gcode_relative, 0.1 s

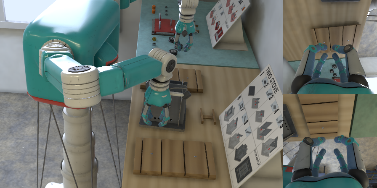R 382 -273 206, -1 0 -100, -61 -80 0, 36, tips 0 -25 123, 25 0 123, 0 25 123, -25 0 123. L 381 265 205, 0 0 -100, -62 -78 0, 22, tips 0 18 123, 18 0 123, 0 -18 123, -18 0 123. Base. Camera 561 -1357 1021, -18 82 -55, 97 24 5

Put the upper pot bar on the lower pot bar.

M2
